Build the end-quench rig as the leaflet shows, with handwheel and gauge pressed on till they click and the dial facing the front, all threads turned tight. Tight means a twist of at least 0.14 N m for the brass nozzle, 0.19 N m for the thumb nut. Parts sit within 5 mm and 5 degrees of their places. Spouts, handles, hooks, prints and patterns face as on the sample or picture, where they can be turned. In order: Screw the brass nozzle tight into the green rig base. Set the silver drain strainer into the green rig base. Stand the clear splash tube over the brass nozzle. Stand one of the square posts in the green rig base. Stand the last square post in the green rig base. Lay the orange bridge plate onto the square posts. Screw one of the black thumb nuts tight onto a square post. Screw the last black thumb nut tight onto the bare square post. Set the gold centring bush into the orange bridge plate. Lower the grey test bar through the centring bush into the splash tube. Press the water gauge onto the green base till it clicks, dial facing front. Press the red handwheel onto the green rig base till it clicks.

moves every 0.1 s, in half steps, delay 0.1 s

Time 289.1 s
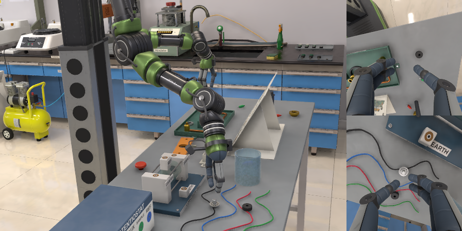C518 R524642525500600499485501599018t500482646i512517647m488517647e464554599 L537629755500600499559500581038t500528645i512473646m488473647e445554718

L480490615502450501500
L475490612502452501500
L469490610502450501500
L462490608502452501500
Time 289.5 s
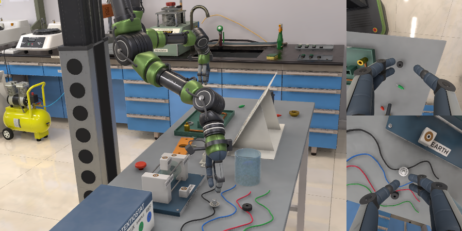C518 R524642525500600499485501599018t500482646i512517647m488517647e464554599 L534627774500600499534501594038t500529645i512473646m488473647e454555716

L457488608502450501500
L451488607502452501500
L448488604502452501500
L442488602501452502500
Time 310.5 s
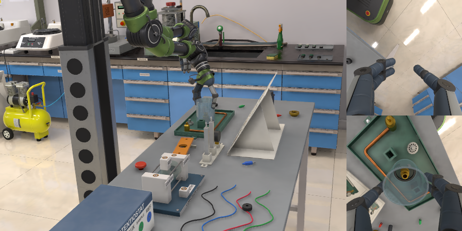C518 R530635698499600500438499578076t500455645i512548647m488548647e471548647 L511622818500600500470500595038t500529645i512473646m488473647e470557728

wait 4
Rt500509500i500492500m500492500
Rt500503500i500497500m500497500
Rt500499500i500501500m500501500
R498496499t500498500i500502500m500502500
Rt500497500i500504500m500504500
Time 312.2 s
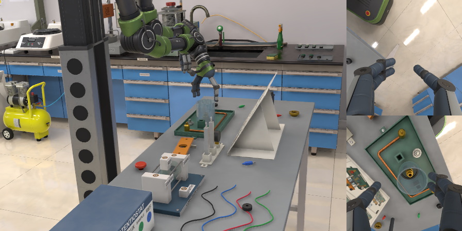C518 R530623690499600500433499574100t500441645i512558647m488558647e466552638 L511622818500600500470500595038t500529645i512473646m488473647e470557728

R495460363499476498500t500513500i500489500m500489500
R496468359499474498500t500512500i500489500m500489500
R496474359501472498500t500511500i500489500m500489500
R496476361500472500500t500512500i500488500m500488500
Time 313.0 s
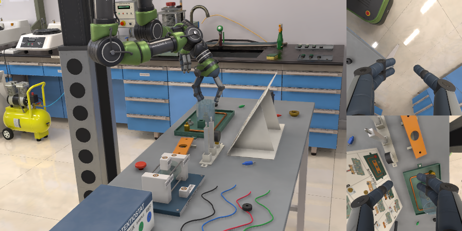C518 R529612644499600500414499551046t500469646i512532647m488532647e441556611 L511622818500600500470500595038t500529645i512473646m488473647e470556728

R495482363499478498500t500505500i500493500m500493500
R495488375499480498500t500504500i500494500m500494500
R496496394498484499500t500502499i500498499m500498499
R498510430498490499500t500506499i500496499m500496499
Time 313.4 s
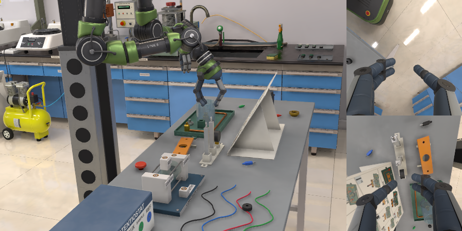C518 R528610621500600501408500539029t500477646i512523647m488523647e428554611 L510622818500600500470500595038t500529645i512473646m488473647e470556728

R500520465t500502499i500498499m500498499
R499520489t500505499i500496499m500496499
Rt500498501i500499501m500499501
Rt500498501i500500501m500500501
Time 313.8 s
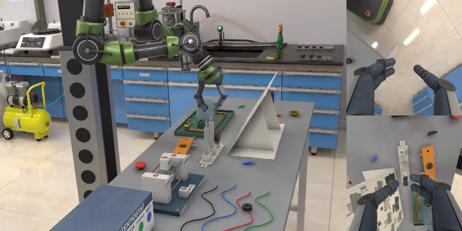C518 R529612615500600500407500536021t500481644i512520646m488520646e426554614 L511622818500600500470500595038t500529645i512473646m488473647e470556728

hold
hold
R499518498500502500500
R499538498500504500500
R499560498
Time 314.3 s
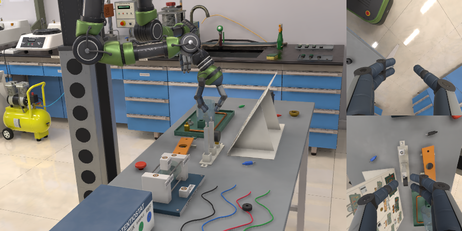C518 R528613615500600500407500537024t500479645i512520647m488520647e426554614 L511622818500600500470500595038t500529645i512473646m488473647e470556728

R498568499
R498564499
R498552499t500504500i500495500m500495500
R498534499t500505500
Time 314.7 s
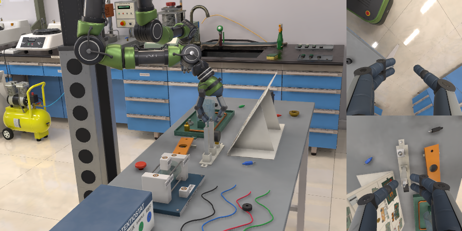C518 R528624615500600500408500538024t500479645i512520647m488520647e427554614 L511622818500600500470500595038t500529645i512473646m488473647e470556728

Rt500505500i500494500m500495500
R499506498t500505500i500494500m500494500
Rt500505500i500494500m500495500
Rt500505500i500494500m500494500
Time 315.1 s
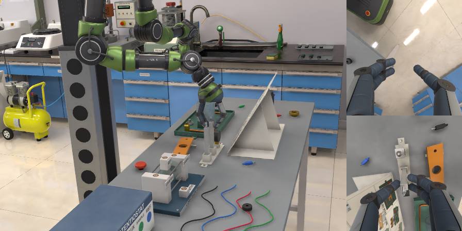C518 R528628615500600500408500538014t500484646i512515647m488515647e428554614 L511622818500600500470500595038t500529645i512473646m488473647e470556728

Rt500501500i500499500m500499500
Rt500504498i500497498m500496498
Rt500505498i500496498
Rt500506498i500495498m500495498
R498500499
R498490499
R498472499
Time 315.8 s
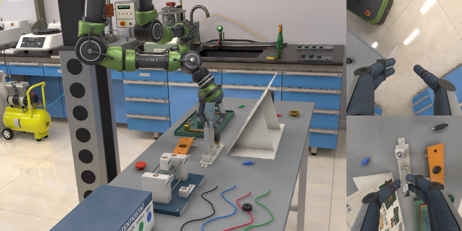C518 R529628615500600500408500538009t500486646i512512647m488513647e428554614 L511622818500600500470500595038t500529645i512473646m488473647e470556728

R498448499
R498430501
R499418516
R501412544
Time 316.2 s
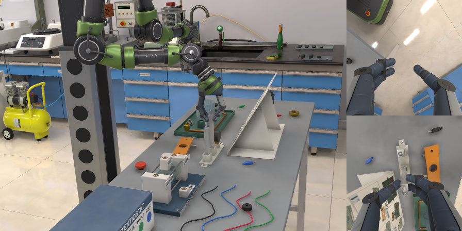C518 R528620615500600500408500538009t500486646i512512647m488513647e427554614 L511622818500600500470500595038t500529645i512473646m488473647e470556728

R504420578
R507440609
R508462628
R507474638
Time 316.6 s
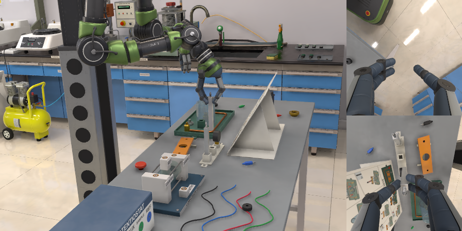C518 R529608628500600499408501538009t500486646i512512647m488513647e429555611 L510622818500600500470500595038t500529645i512473646m488473647e470556728

R506476640
R506476640502498501500
R506476640
R506478640
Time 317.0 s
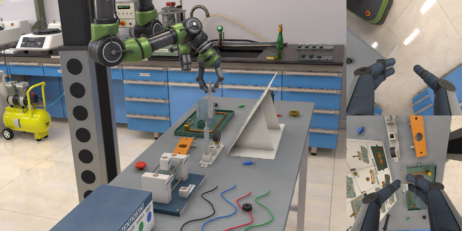C518 R531604652500600499407501538009t500486646i512512647m488513647e441556611 L511622818500600500470500595038t500529645i512473646m488473647e470556728

R507476638
R507476638
R507476638
R507476638
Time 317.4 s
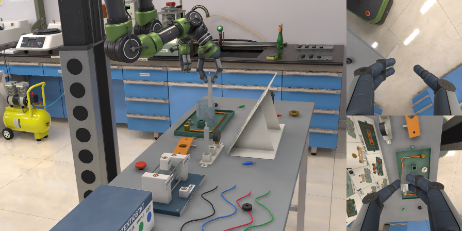C518 R533600676500600499407500537009t500486646i512512647m488513647e454556621 L511622818500600500470500595038t500529645i512473646m488473647e470556728

R507476638
R507476638502498501500
R505496629
R505530616
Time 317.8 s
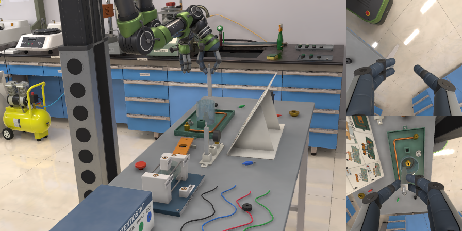C518 R535597700500600500407500537009t500486646i512512647m488513647e465553636 L511622818500600500470500595038t500529645i512473646m488473647e470556728

R503564587
R501584552
R499582523
R498566506
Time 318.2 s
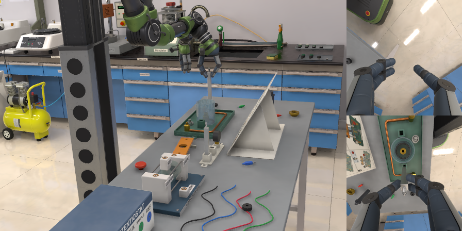C518 R536607714500600499407500537009t500486646i512512647m488513647e471548649 L511622818500600500470500595038t500529645i512473646m488473647e470557728

R498542499
hold
hold
hold
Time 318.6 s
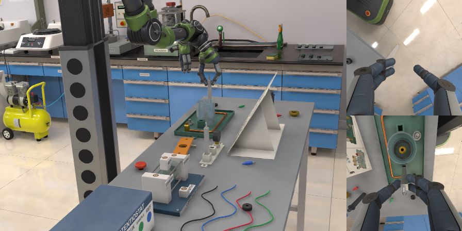C518 R536615715500600500407500537009t500486646i512512647m488513647e471547650 L511622818500600500470500595038t500529645i512473646m488473647e470557728

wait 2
R497498497
hold
R495498496
hold
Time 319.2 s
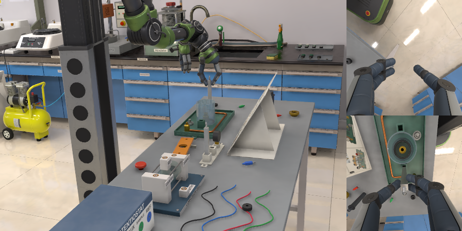C518 R536615715500600500407500537009t500486646i512512647m488513647e471547650 L511622818500600500470500595038t500529645i512473646m488473647e470557728

hold
hold
R499508498
R499516496500498500500
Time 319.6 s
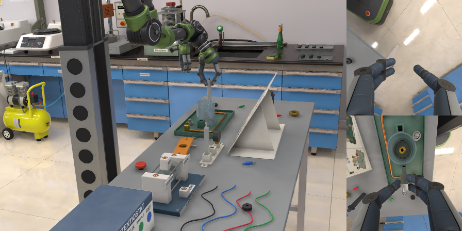C518 R535615714500600500407500537009t500486646i512512647m488513647e471547650 L511622818500600500470500595038t500529645i512473646m488473647e470557728

R499520496
R499520498
R499518498
R498518499
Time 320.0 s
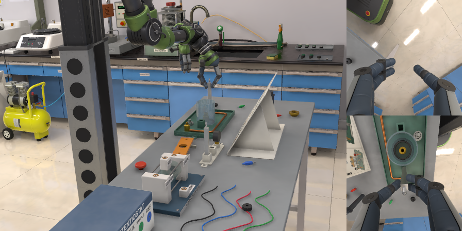C518 R536618714500600500407500536009t500486646i512512647m488513647e471547650 L511622818500600500470500595038t500529645i512473646m488473647e470557728

R499526498
R498534499
R499538498
R498532499
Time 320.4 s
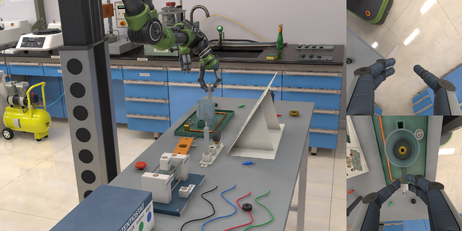C518 R536622714500600500407500536009t500486646i512512647m488513647e472547651 L511622818500600500470500595038t500529645i512473646m488473647e470557728

R497520497
hold
hold
hold
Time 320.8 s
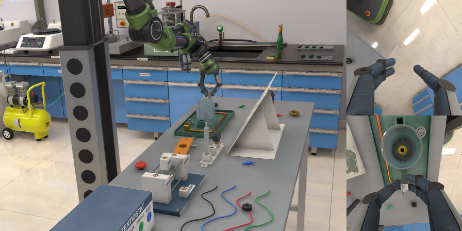C518 R536627714500600500407500536009t500486646i512512647m488513647e473546652 L511622818500600500470500595038t500529645i512473646m488473647e470557728

R498498499t500504498i500497499m500496499
Rt500502500i500499500m500499500
R498496499t500499500i500501500m500501500
R499494498t500498500i500502500m500502500
R499478498t500497500i500504500m500504500
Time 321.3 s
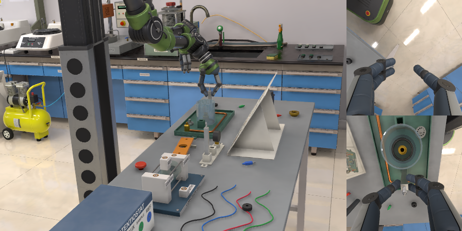C518 R536627714500600500407500536010t500485646i512513647m488513647e473546652 L511622818500600500470500595038t500529645i512473646m488473647e470557728

R499460498t500496500i500504500m500504500
R497438497t500494500i500507500m500506500
R495428488
R492426456m500503499
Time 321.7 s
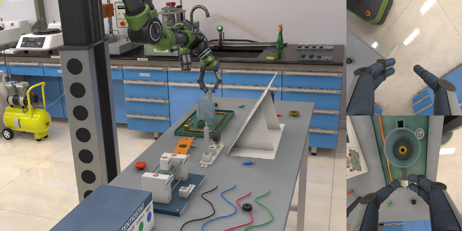C518 R536622714500600500407500536019t500481646i512517647m488518647e472547650 L511622818500600500470500595038t500529645i512473646m488473647e470557728

R489436417
R484454385
R483468368498502499500i500500499
R484482359
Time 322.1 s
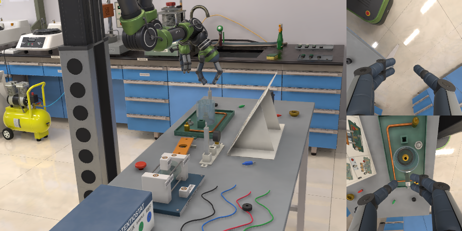C518 R534610704500600500407500536025t500478646i512521647m488520646e466552640 L511622818500600500470500595038t500529645i512473646m488473647e470557728

R484490357
R484496359
R484498359
R482498359
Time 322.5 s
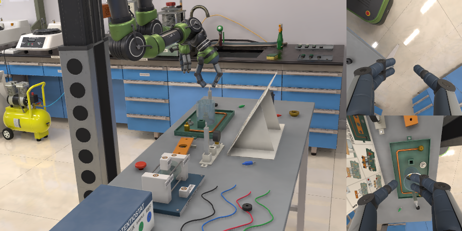C518 R532608680500600500407500537025t500478646i512520646m488521646e456556624 L511622818500600500470500595038t500529645i512473646m488473647e470556728

R482498359
R482498359499502498500
R484498359
R484498359
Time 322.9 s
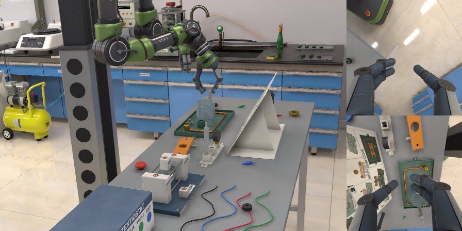C518 R529608656500600500407500537025t500478646i512520646m488521646e443556612 L511622818500600500470500595038t500529645i512473646m488473647e470556728

R484498359
R483500361
R483500361498502499500
R483500361
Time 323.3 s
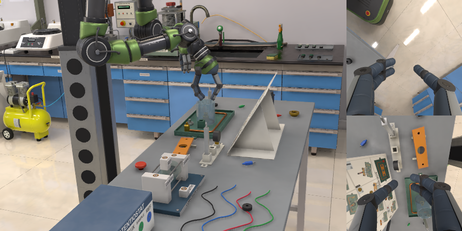C518 R527608632500600500407500537025t500478646i512520646m488521646e429554609 L511622818500600500470500595038t500529645i512473646m488473647e470556728

R484502364
R485506376
R488512394
R491520431
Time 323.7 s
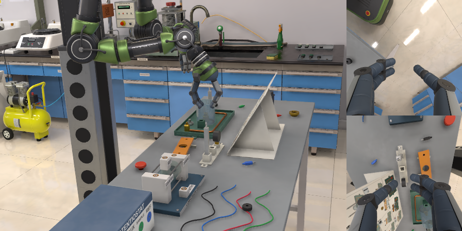C518 R524608610500600500408500538025t500478646i512521646m488521646e421553615 L510622818500600500470500595038t500529645i512473646m488473647e470556728

R494528465
R497522489
R499512498
hold
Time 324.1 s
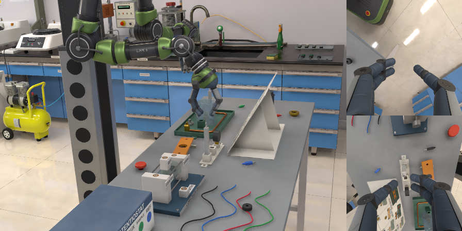C518 R523612601501600500407501538025t500478646i512521646m488521646e421552619 L511622818500600500470500595038t500529645i512473646m488473647e470556728

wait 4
R500500500
hold
hold
R500500500
hold
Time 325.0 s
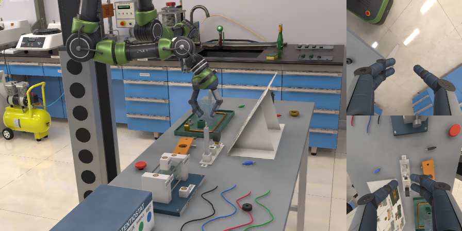C518 R523613601501600499408501538025t500478646i512521646m488521646e421553619 L511622818500600500470500595038t500529645i512473646m488473647e470556728

hold
R497518497502504501500
R497540497502508501500
R497560497
R496570499502504501500
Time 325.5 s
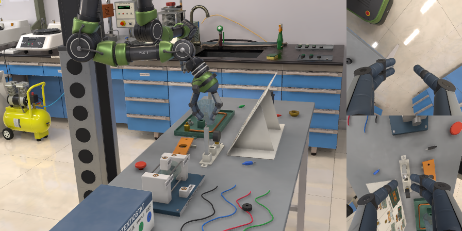C518 R523616601500600500409500540025t500478646i512521646m488521646e421553619 L510622818500600500470500595038t500529645i512473646m488473647e470556728

R498564499
R498554499t500505499i500497500m500496500
R498534499t500506499i500496500
R498518499m500496500
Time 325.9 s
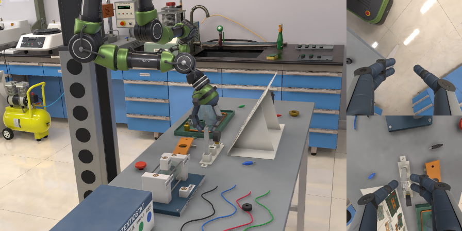C518 R523627601500600501409500541022t500480646i512520646m488519646e423553619 L511622818500600500470500595038t500529645i512473646m488473647e470556728

Rt500505500i500496500m500496500
Rt500504500i500496500m500496500
Rt500504500i500496500m500496500
Rt500504500i500496500m500496500
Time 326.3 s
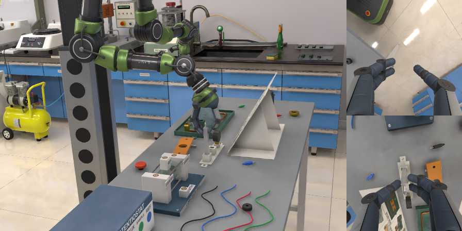C518 R523628601500600501409500541012t500486645i512515646m488515646e424553619 L511622818500600500470500595038t500529645i512473646m488473647e470556728

Rt500499500i500501500m500495500
Rt500501500i500499500m500499500
Rt500504498i500497499m500498499
Ri500497499m500500499
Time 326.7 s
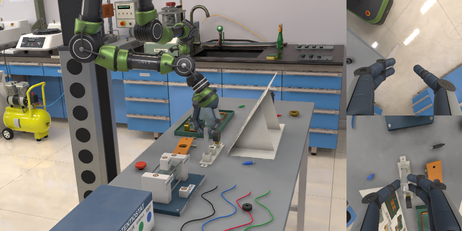C518 R523628601500600501409500541011t500485646i512515647m488513647e424553619 L511622818500600500470500595038t500529645i512473646m488473647e470556728

R498490499m500498499
R498470499
R499450504t500503499
R497438510
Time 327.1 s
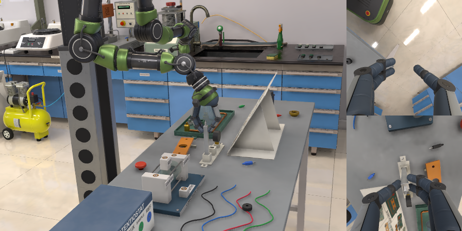C518 R523626601500600501409500541010t500487645i512514646m488513646e423553619 L511622818500600500470500595038t500529645i512473646m488473647e470557728

R497440537
R499454575i500497499
R498468610500498500500t500504499m500497499
R498478631
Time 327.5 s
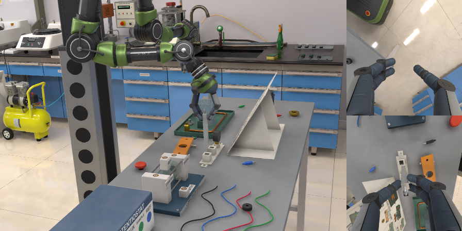C518 R523617609500600500409500541009t500487645i512514646m488513646e421553617 L510622818500600500470500595038t500529645i512473646m488473647e470556728

R498482639500498500500i500496499
R498486641500498500500
R498488641
R498488641502496501500
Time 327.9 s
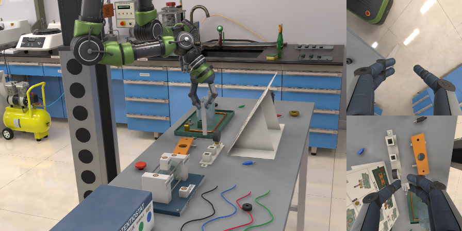C518 R523614632500600499408501540009t500487645i512514647m488512646e425553608 L511622818500600500470500595038t500529645i512473646m488473647e470556728

R498488641
R498488641
R498488641502498501500
R498490641
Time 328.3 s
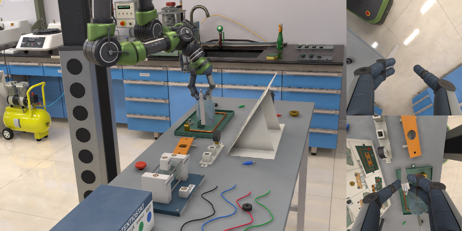C518 R523612656501600500408501539009t500487645i512514647m488512646e438556608 L511622818500600500470500595038t500529645i512473646m488473647e470556728

R496494632502496501500
R496498620
R496508589
R497518551
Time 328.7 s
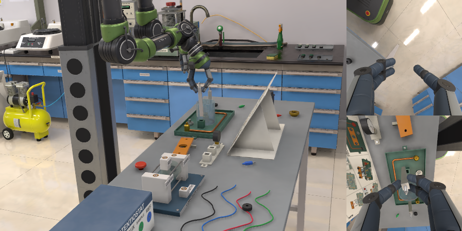C518 R523612678500600500407501537009t500487645i512514647m488512646e450557618 L511622818500600500470500595038t500529645i512473646m488473647e470556728

R499522518
R498516501500500500500
hold
R499500498500500500500
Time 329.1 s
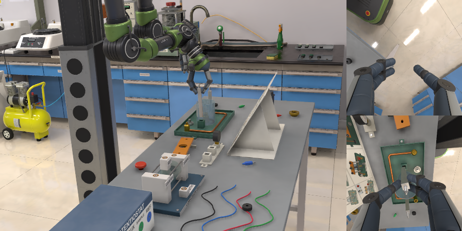C518 R523615683500600500407500537009t500487645i512514647m488512646e453556622 L511622818500600500470500595038t500529645i512473646m488473647e470557728

hold
hold
R499498498500504500500
R499500498501506502500
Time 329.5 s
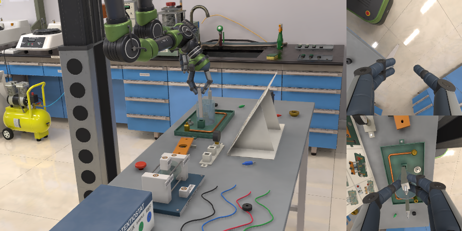C518 R523615683500600500407500537009t500487645i512514647m488512646e453556622 L511622818500600500470500595038t500529645i512473646m488473647e470556728

R501500498501510502500
R501500498501510502500
R501500498501512502500
R499500498501512502500
